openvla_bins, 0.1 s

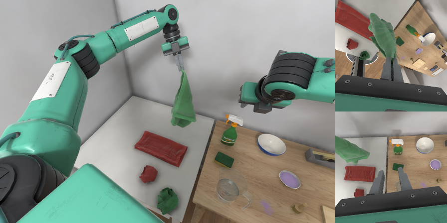R 268 -21 509, 15 23 96, 97 16 -19, 32. L 61 -198 713, 30 84 46, 95 -26 -15, 3. Base. Head 34 42. Camera 1588, 0 -74 -67

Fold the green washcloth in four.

128 128 128 128 128 128 75 133 129 125 134 120 104 1 128 128 128 128 128
